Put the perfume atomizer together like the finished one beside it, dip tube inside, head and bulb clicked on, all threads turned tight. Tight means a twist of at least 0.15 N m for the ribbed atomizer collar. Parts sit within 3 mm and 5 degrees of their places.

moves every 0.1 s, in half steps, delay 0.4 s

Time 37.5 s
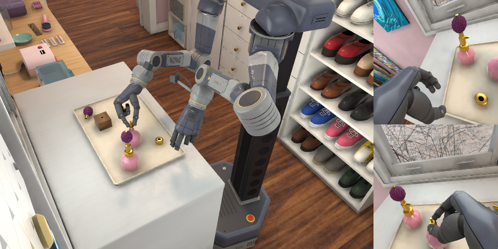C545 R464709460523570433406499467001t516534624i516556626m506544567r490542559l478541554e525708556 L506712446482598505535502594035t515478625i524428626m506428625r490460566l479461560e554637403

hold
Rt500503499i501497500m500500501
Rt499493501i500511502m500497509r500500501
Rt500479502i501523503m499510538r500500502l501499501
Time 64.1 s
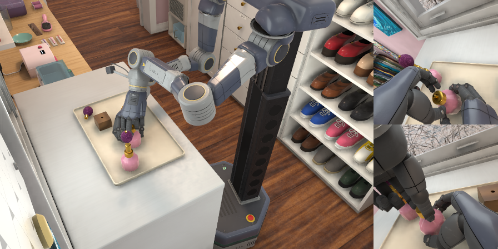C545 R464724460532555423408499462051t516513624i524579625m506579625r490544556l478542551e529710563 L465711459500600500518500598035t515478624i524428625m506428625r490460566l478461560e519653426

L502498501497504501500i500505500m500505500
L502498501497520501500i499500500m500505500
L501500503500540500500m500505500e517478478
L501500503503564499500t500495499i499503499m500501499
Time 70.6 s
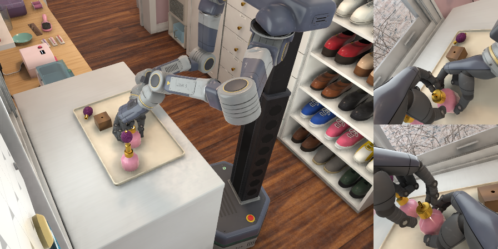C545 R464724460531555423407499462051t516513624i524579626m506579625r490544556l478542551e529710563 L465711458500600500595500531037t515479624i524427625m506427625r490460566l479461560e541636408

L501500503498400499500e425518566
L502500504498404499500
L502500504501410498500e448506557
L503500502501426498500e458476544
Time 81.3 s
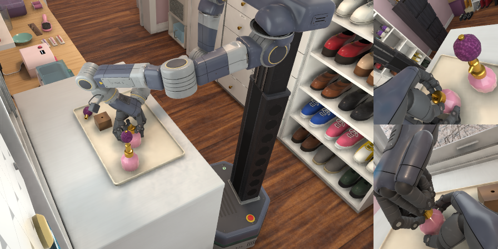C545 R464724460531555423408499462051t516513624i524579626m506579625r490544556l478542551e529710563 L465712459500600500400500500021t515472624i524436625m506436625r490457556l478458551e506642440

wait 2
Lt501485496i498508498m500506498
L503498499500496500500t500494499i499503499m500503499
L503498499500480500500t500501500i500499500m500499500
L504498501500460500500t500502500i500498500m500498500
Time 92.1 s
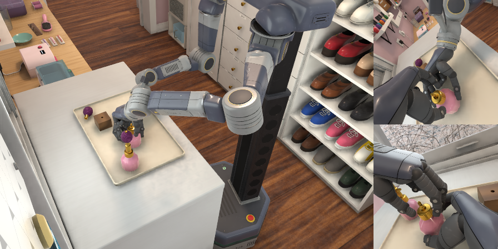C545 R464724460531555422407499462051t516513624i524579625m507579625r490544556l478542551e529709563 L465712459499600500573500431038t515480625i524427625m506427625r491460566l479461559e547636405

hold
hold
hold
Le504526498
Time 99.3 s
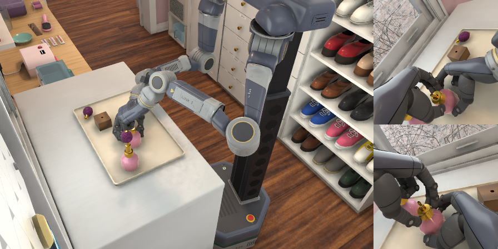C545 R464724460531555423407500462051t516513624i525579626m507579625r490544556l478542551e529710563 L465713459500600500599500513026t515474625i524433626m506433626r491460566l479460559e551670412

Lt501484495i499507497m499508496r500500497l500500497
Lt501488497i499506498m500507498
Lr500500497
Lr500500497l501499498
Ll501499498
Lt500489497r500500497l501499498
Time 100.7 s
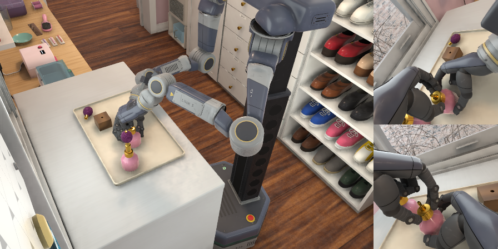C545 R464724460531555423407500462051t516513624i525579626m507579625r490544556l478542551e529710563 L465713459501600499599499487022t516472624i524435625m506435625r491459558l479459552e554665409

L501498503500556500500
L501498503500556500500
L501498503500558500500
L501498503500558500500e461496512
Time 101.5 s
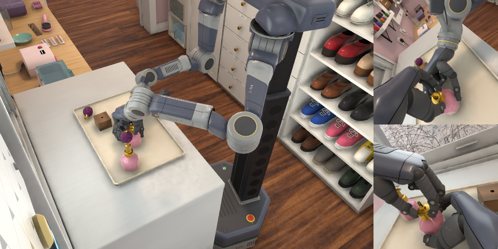C545 R464724460531555422407499462051t517513624i525579626m507578625r490544556l478542551e529710563 L465713459501600499554499416021t518472624i524436625m506436625r490458556l478458551e547662410

L502498504500556500500
L503498502500552500500t491484495i499509497
L501498503500538500500
L499498502500518500500t490485495i499506498
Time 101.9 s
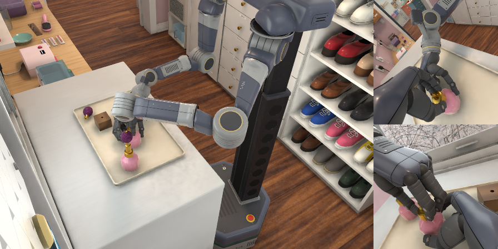C545 R464724460531555422407499462051t517513624i525579626m507578625r490544556l478542551e529710563 L464713459500600500514500401020t521471624i524436625m505437625r490458556l478458551e537661414

hold
L501498503497502501500t489485495m501507497
hold
hold
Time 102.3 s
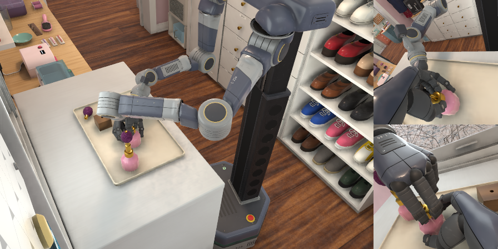C545 R463724460531555422407499463051t517513624i525579626m507578625r490544556l478542551e529710563 L465713459501600500482501402019t521471624i524438625m505436625r490458556l478458551e530659418

L499498502500516500500
L497500501500530500500e468484519
L494500501499538502500t490485495i500503499
L494500501499542502500
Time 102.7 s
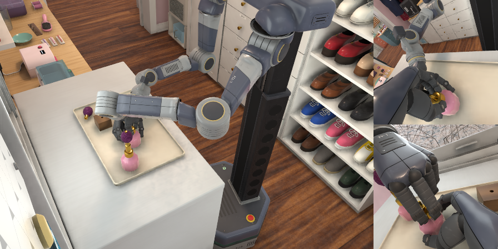C545 R463724460531555422407499463051t518513624i525579626m507578625r490544556l478542551e529710563 L465713459501600500481500402019t520471624i524438625m505436625r490458556l478458551e530659418

L496500502499542502500
L498500503499536502500t489488496m500510496
Rt496537490i497481496m499482496 L497500505500520500500t489490496i499503499
hold
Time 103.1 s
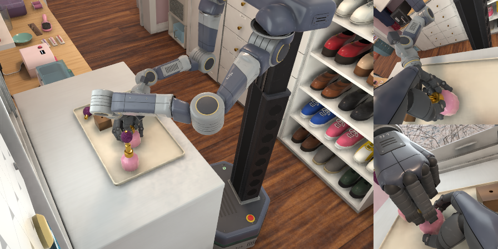C545 R463724460531555422407499463051t519513624i525579626m507579625r490544556l478542551e529710563 L465713459501600500459500409016t519468623i524440624m506434625r490458556l478458551e523656423

L498502503499502502500
hold
hold
Lt495495498m500508497
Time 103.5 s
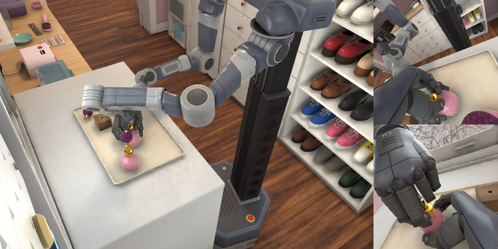C545 R463724461531554422407499463051t519514624i524580625m507579625r490544556l478542551e529710563 L465712459501600500441501419013t519466623i523442623m506434625r490458556l478458551e519655426

Rt495537490 L498500503t497498499m500503499
L501500503t500499500m500501500
L501498503500500500500t499499500
L501488503m500501500
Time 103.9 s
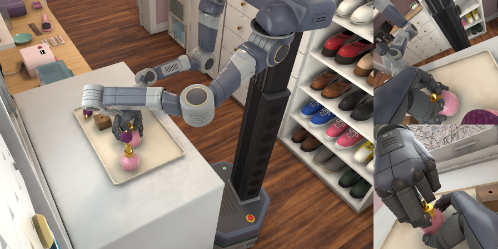C545 R463724461531554422407499463051t518514624i523580625m506579626r490544556l478542551e529710563 L465712459501600500441500419013t519466623i523443623m506434625r490458556l478458551e519655426

L502478501
L512476496e510486485
L528482490t497497499e525490473
L550488478t498500500i500498501m500501500r500501502l500501501e545500461
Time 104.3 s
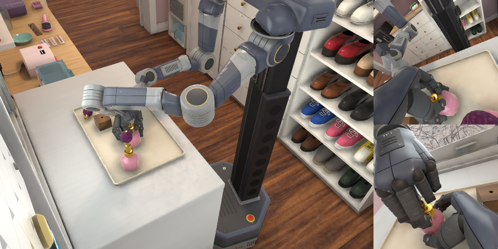C545 R463724460531555422407499463051t516514624i524579625m506579626r490544556l478542551e529710563 L465712459501600500441501420015t521468623i523442623m506433626r490458556l478458551e519655426

L568492470t498503501i501495502r500503503l500501504e559508455
L581490465t498504501i501494502m500501500r500502506l500501503e574506450
L585486463t498504501i501495501r500501504l501501506e579504454
L574482465t498503501i500497501r500500503e567482460
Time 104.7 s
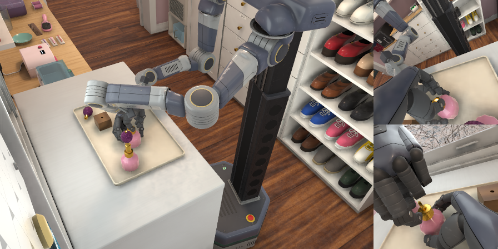C545 R464724460531555422407499462051t515513624i524579625m507579626r490544556l478542551e529710563 L473707455500600500441500419012t518466623i523442623m506435625r490458557l478459552e525653420

L558482474r500500502e552470469
L538488482r500500502l500500502
L524496489r500500502
L511508495r500500502l500501501
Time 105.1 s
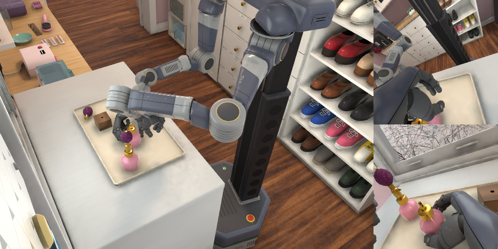C545 R464724460531555422407499462051t515514624i524579625m507579626r490544556l478542551e529710563 L488705448500600500441500419019t516470624i524437625m506435625r490460562l479460557e542652409

L503516499r500500502
L501512503
hold
L501500503
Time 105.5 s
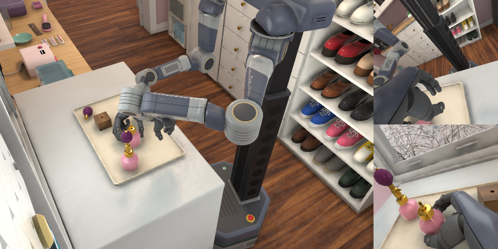C545 R464724460531555422407499462051t515513624i524579625m507579626r490544556l478542551e529710563 L494704445501600500441500419020t515471624i523436625m506435625r490460564l479461559e548651406

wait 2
Le497484498
L501498503e493466496
Le491454496
Le489454498
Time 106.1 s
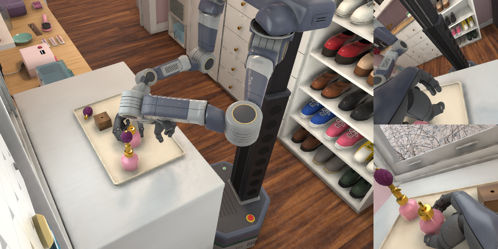C545 R464724460531555422407499462051t515513624i524579625m507579626r490544556l478542551e529710563 L494706445501600500441500419020t515471624i523436625m506435625r490460566l479461559e548652407

hold
L502500501
hold
hold
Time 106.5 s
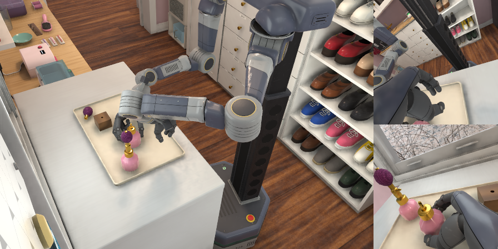C545 R464724460531555423407500462051t515513624i524579625m507579626r490544556l478542551e529709563 L494706445501600500441500419020t515471624i523436625m506435625r490460566l479461559e546643406

hold
hold
Le503530502
Le506558506
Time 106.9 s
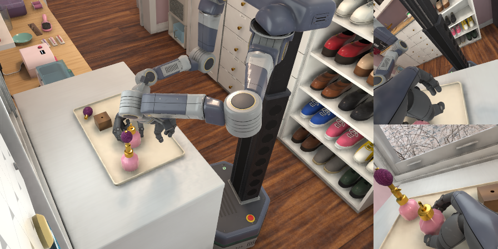C545 R464724460531555423407499462051t515513624i524579625m507579626r490544556l478542551e529710563 L494706445501600500441500419020t515471624i523436625m506435625r490460566l479461559e546642406

Le503560509
Le501558513
Le499544512
hold
hold
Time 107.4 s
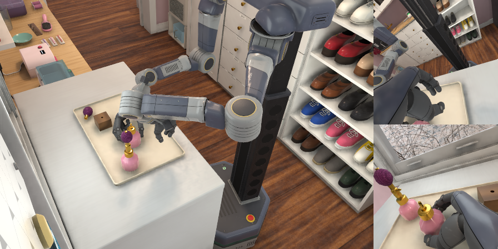C545 R464724460531555423407499462051t515513624i524579625m507579626r490544556l478542551e529710563 L494706445501600500441500419020t515471624i523436625m506435625r490460566l479461559e548652407

Rt499535491i499482497 L501498503i500499500
Rt499518497i499491499m500491498 L501488503498496499500t500507500i500492500m500493500
R502504501t500499500i499500500m500500501 L502480501498488496500e502480494
R502502501t500499500i499502500m500502500 L501480498496474492500e508466488
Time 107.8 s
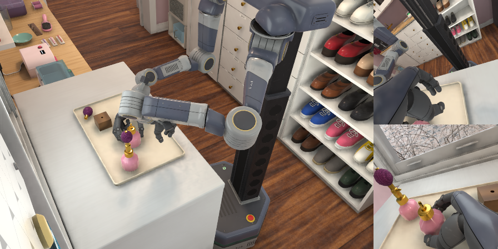C545 R464724460531555423407499462051t515513624i524579625m507579626r490544556l478542551e529710563 L494706445501600500441500419020t515471624i523436625m506435625r490460566l479461559e548657408

R502500501t499498500i500503500m500503500 L503482495493458488500e514478490
Rt499497500i500504500m500504500 L506486492492448483500e520492492
R502492504t499492500i500508500m500508500r500498502l500499502 L507490490494442479500e524496492
R500480507t500491500i500509500m500508500r500499503l501498503 L508492488497438479500e527496492
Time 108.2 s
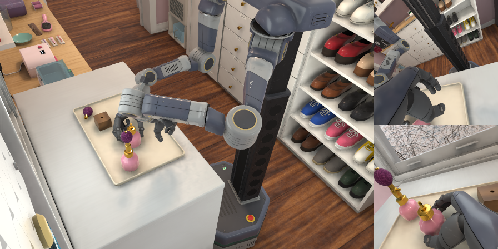C545 R464724460531555423407500462054t516511624i524580625m507580626r490544556l478542551e529710563 L494703444503600499447500415032t515477625i523429626m506429625r490460566l479461559e549653407

R496468514t500494500i500505500r500498507l501498506 L506492487497438479500
R489460524502498501500t500499500r500500504l500499504 L505492489500440478500
R482454534507494504500r500499502l500500503 L505492489504440479500
R475458548514488507500r500500502l500500502 L504494486506440480500e541506496
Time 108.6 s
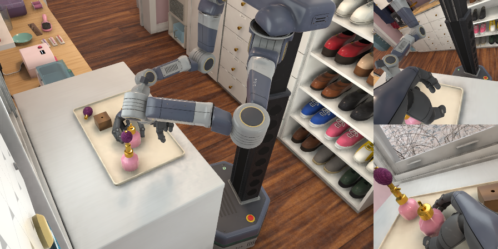C545 R464723460532555423408500462069t515504624i524588625m507588626r490542558l478541553e529710563 L496700441520598499491501400035t515478624i523428626m506428625r490460566l479461559e555652405

R470466564519480511500 L504492486508440481500
R464476577526474515500r500500502l500500502 L506492487511440481500
R462486585531472518500r500500502 L506492487512440482500
R467492586528472519500 L507490486514440486500
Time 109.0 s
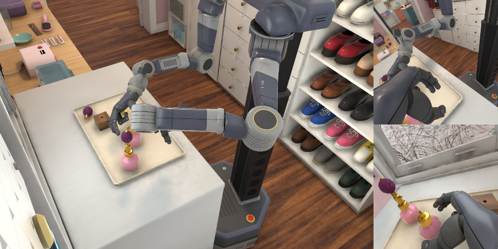C545 R460714468533561428409499458072t515503624i524590625m507590626r490541562l478540557e526709561 L497699439533593514537501407035t515478624i523428626m506428625r490460566l479461559e563653403

R472498582525476517500r500499501l501499501 L509490487516438487500
R481502572518482512500r500499501 L509490487518438488500
R487504559511488509500 L509488487518440491500e567516515
R492506541 L507490486519444493500e564514519
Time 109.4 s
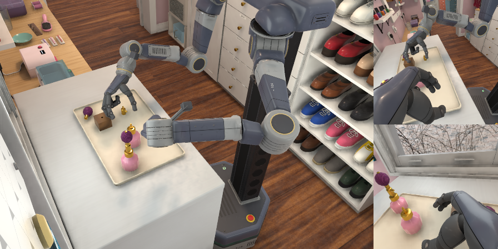C545 R453711484537576447418499442072t515503624i524590625m507590626r490541564l478540559e516706559 L498697436534587535571500430035t515478624i523428626m506428625r490460566l479461559e575657404

R496510524 L506494487518450495500e558520524
R499518512 L506504494516458498500e550522526
R502520504 L504512501513468499500
R502512501 L502518504506482499500
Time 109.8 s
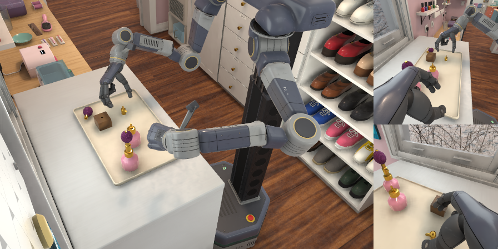C545 R448712499535585460426499433072t515503624i524590625m507590626r490540566l479539560e513706561 L499694433516577562597500474035t515478624i523428626m506428625r490460566l479461559e591661408

L501522506
R501500503
L502504504
L502500504500500500500
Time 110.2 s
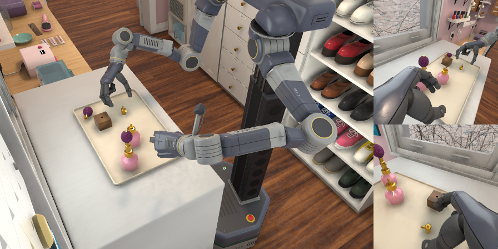C545 R448716500535585460426500433072t515503624i524590625m507590626r490540566l479539560e514706562 L499696432501570571600500498035t515478624i523428626m506428625r490460566l479461559e600665413

hold
hold
hold
hold
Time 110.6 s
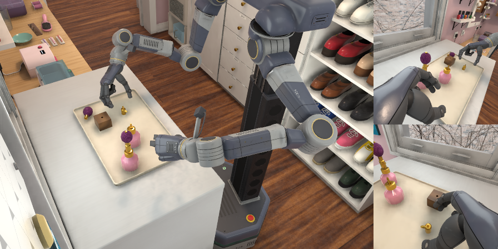C545 R448716500535585460426500433072t515503624i524590625m507590626r490540566l479539560e514706562 L499699432501571571600500499035t515478624i523428626m506428625r490460566l479461559e600667413

L503498502
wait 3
R501494503t500509500i500491500m499492499
R499490504t500513500i500488500m499488499
R498490506t500512500i500488500m500488500
R498492506t500511500i500488500m500488500
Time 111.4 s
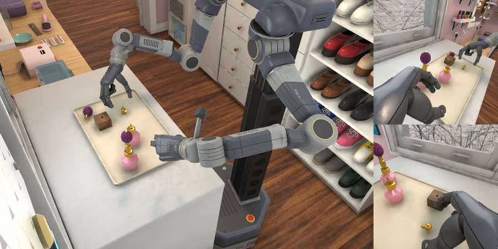C545 R448716500535585460426500433072t515503624i524590625m507590626r490540566l479539560e514707562 L499698432501571571600500499035t515478624i523428626m506428625r490460566l479461559e600667413

R501500503t500509500i500495500m500495500
R504512501t500502500i500495500m500495500
R506520499t500502500m500497500
R507522497m500499500
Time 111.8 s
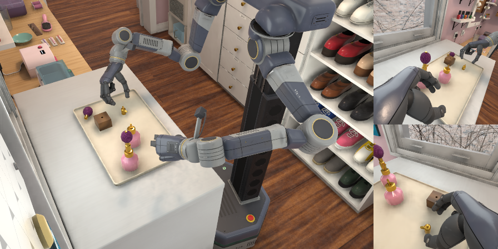C545 R448714501535585460426500433045t515516624i524576625m506576625r490540566l479539560e513706561 L499698432501571571600500499035t515478624i523428626m506428625r490460566l479461559e600667413

R508524496t501509499i499495499m500496499r500500499l500501498
R509526497t500502500i500499500m500499500r500500501l500501500
R508524498t500508498i499496499m500495499r500500499l500500499
R506520499t499498500i500502500m500501500r500500501l500500501
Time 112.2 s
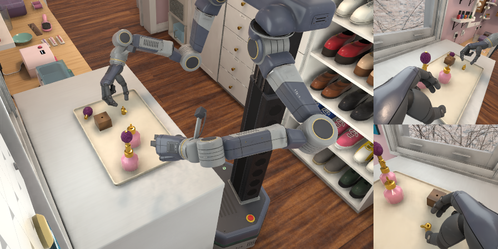C545 R448718500535585460426500433036t515520624i524571625m506571625r490540566l479539560e515707562 L499698432501571571600500499035t515478624i523428626m506428625r490460566l479461559e600667413

R506518499
R506514499t500496501m500503501
R503508499
R502506501
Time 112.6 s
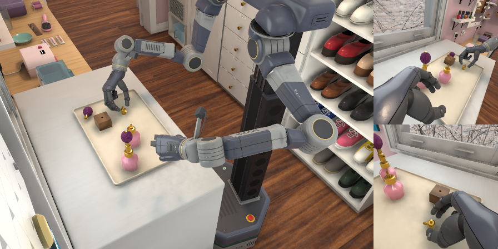C545 R450723499535585460426500433026t515527623i523568625m506568625r490540565l479539559e518708563 L499698432501571571600500499035t515478624i523428626m506428625r490460566l479461559e600667413

hold
hold
hold
hold
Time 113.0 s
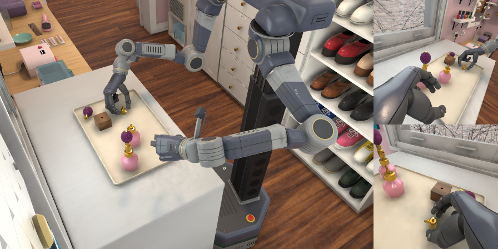C545 R450726498535585460426500433033t515523624i523571625m506571625r490540566l478539560e519708564 L499698432501571571600500499035t515478624i523428626m506428625r490460566l479461559e600667413

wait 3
Rt500505500i500497501m500495500
hold
Rt500505500i500496500m500494500
Rt500504500i500494500m500494500
Rt500504500i500494500m500495500
Rt500504500i500495500m500494500
Rt500504500i500494500m500494500
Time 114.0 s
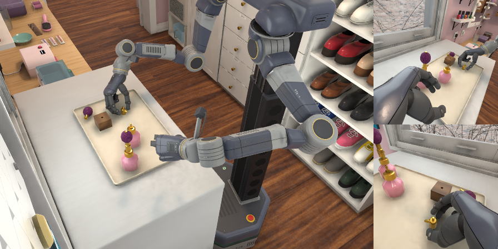C545 R450726498535585460426500433026t515527624i523568626m506567626r490540566l478539560e519708564 L499698432501571571600500499035t515478624i523428626m506428625r490460566l479461559e600667413

R503496502t500504500i500494500m500494500
R502484501t500499500i500494500m500499499
R502468497t500504499i500497499m500497498
R508450481t501513496i499495498m500494497r500500498l500500498
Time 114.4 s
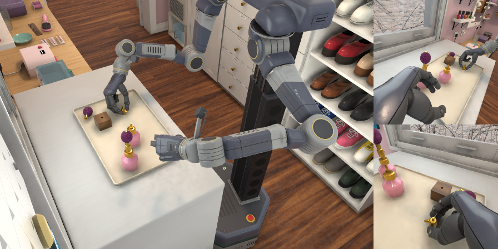C545 R450726498535585460426500433015t515531624i523562626m506561626r490540566l478539560e519708564 L499698432501571571600500499035t515478624i523428626m506428625r490460566l479461559e600667413

R513440463t502521493i499493496m499491496r500500497l501500497
R519436443501502498500t502522492i498491496m499490496 L501498503
R525436430500504500500i498490496r500500497l501501497
R530442422500504500500r500500497
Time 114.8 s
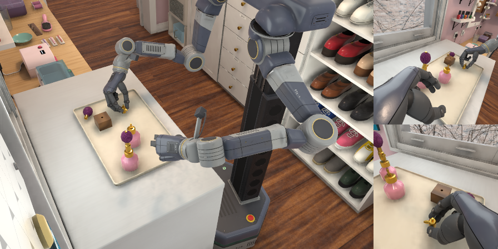C545 R450721497535585460426500433013t515530625i524558626m506558625r490540566l478539560e517707562 L499698432501571571600500499035t515478624i523428626m506428625r490460566l479461559e600667413

R533448418500504500500i498489496l500500498
R533458421t503518494r500500497l500500498 L502498504
R531470427497502501500
R527482441r500501497l500501498
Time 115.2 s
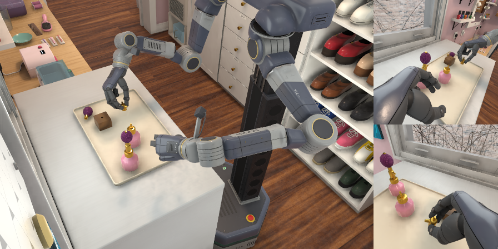C545 R455708483535585460424500434009t515534624i524558625m506557625r490540562l479540556e512704555 L499698432501571571600500499035t515478624i523428626m506428625r490460566l479461559e600667413

R523492455500502500500
R515502474r500501498l500501498
R508508488
hold
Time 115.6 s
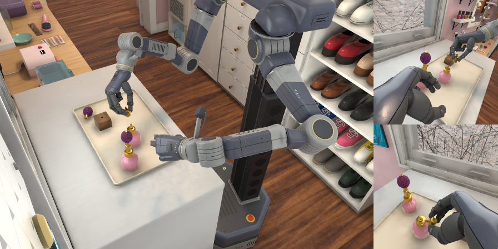C545 R461700465534585459423500436009t515534624i524558625m506557625r490540559l479540554e510701548 L499698432501571571600500499035t515478624i523428626m506428625r490460566l479461559e600667413

Rr499501499l500501499
hold
R502498504
hold
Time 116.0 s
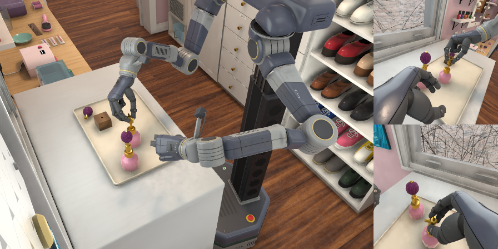C545 R464701459534585459423500436009t515534624i524558625m506557625r490541557l478541552e510700546 L499698432501571571600500499035t515478624i523428626m506428625r490460566l479461559e600667413

R503500502501500506500
R503500502504500512500
R503498502504500515500
R503498502504500515500
R505500503504500515500
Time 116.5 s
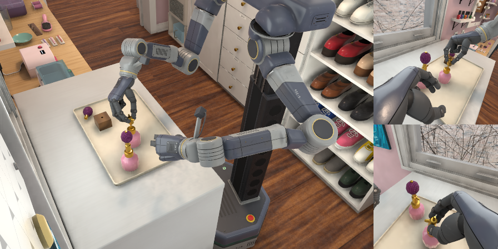C545 R464701460533585459423500436009t515534624i524558625m506557625r490542556l478542551e511700547 L499698432501571571600500499035t515478624i523428626m506428625r490460566l479461559e600667413

R505500503503500514500
R503504502502500508500
R502506504
R501508503
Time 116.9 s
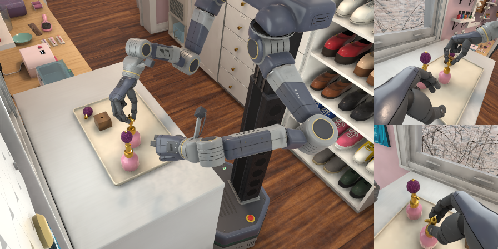C545 R464701460524590462423494436009t515534624i524558625m506557625r490542556l478542551e512701547 L499698432501571571600500499035t515478624i523428626m506428625r490460566l479461559e600667413

R501512503
R501514503
R502514504
R502508504
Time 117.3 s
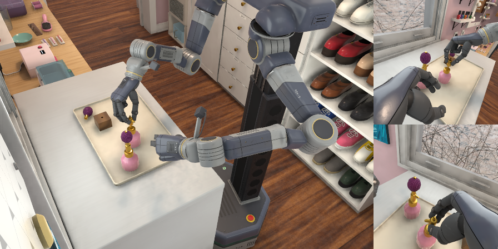C545 R464702460519591464423490436009t515534624i524558625m506557625r490542556l478542551e513702548 L499698432501571571600500499035t515478624i523428626m506428625r490460566l479461559e600667413

hold
Ri497488496r500501499
hold
hold
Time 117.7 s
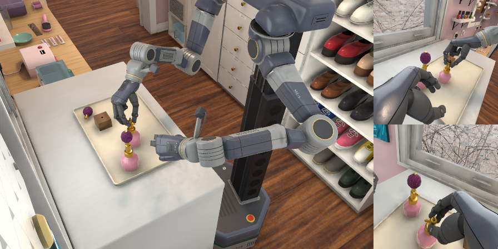C545 R464705460519591464423490436009t515534624i524558625m506557625r490542556l478542551e514703549 L499698432501571571600500499035t515478624i523428626m506428625r490460566l479461559e600667413

hold
Rt502514496i498491497m500493497
Rt501505499i499497499m500498499
Rt500499500i500501500m500501500
R502498504t500498500i500502500m500502500
R502488504t500497500i500503500m500503500
R502478504t500496500i500504500m500504500
R503470502505500503500t500495500i500506500m500507500r500498504l501498503
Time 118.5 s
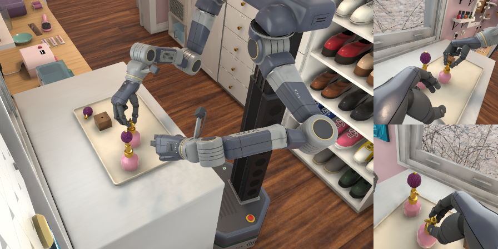C545 R464705460519591464423490436011t515533624i524560626m506558626r490543556l478542551e514703549 L499698432501571571600500499035t515478624i523428626m506428625r490460566l479461559e600667413

R506468502512500508500t500498500i500504500r500499504l501497504
R507466500518502509500t500499500r500498507l500498504
R506468499524502511500i500500499l501498503e483472460
R506476499521500512500r500500504l501498503
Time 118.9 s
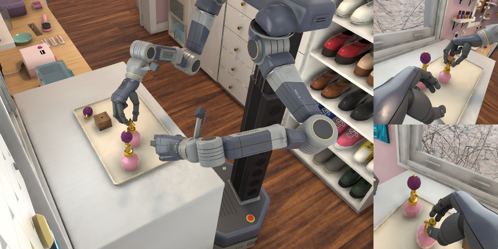C545 R464702460518592465423491436020t515528624i524564626m506563626r490542556l478542551e512702548 L499698432501571571600500499035t515478624i523428626m506428625r490460566l479461559e600667413

R504486501516500508500r500500502l501499503
R503500502r500500502
R503510502502500501500r500500502
Rl500501501
